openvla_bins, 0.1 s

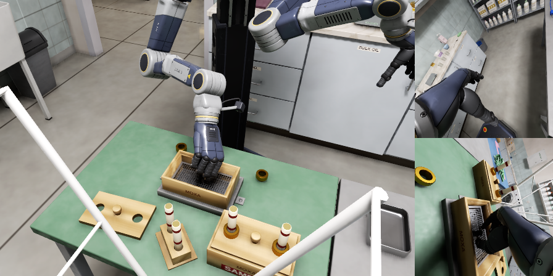R -14 96 829, -35 80 49, 37 60 -72, 15, tips 16 24 124, 15 66 125, 6 43 73, -10 41 64, -21 39 59. L 499 -153 821, -2 77 63, -94 20 -28, 96, tips 15 12 123, 21 -106 124, 4 -106 125, -13 -107 122, -28 -104 102. Base. Camera 682, 1 -75 -66

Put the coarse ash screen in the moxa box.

124 123 121 127 124 124 50 128 127 128 128 130 128 128 128 128 128 128 128 128 128 128 128 128 128 128 128 128 255 128 128 128 128 128 128 128 128 128 128 128 128 128 128 128 128 128 128
